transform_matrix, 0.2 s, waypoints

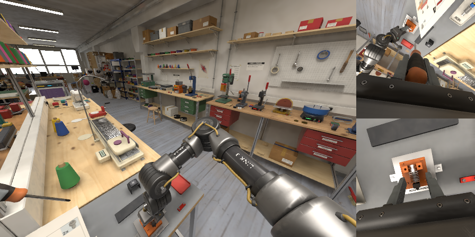R 461 -36 79, 31 12 -94, 39 -92 1, 44. L 428 263 431, 20 -55 -81, 75 62 -24, 31. Base. Camera 136 -32 672, 85 -33 -40, -36 -93 0
right matrix: 0.868 0.391 0.307 0.461 0.373 -0.920 0.119 -0.036 0.329 0.011 -0.944 0.079; gripper: 0.044
left matrix: -0.631 0.751 0.195 0.428 0.564 0.617 -0.549 0.263 -0.532 -0.236 -0.813 0.431; gripper: 0.031
base: 0.000 0.000 0.000

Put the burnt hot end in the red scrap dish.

right matrix: 0.864 0.392 0.317 0.460 0.371 -0.920 0.126 -0.032 0.341 0.009 -0.940 0.078
left matrix: -0.631 0.751 0.196 0.429 0.564 0.617 -0.549 0.262 -0.533 -0.236 -0.813 0.432; gripper: 0.000
